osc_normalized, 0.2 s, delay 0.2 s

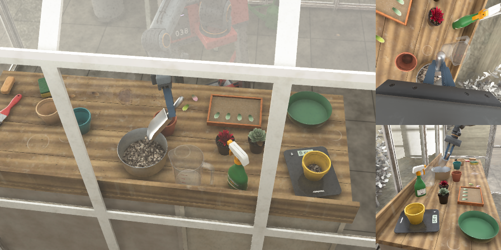R 626 -429 221, 40 -1 -92, 87 -30 38, 17. Camera 1729 -769 1522, -60 22 -77, 38 92 -4

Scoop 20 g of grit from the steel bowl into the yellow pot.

[0.002, -0.102, -0.008, 0.267, -0.121, -0.147, 1.00]
